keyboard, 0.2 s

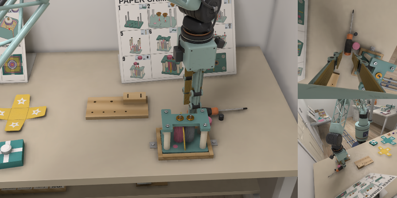R 128 806 968, 0 100 0, 20 0 -98, 43. Base. Camera 869, 0 63 77, 100 0 0

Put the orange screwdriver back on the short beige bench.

> a1 f17
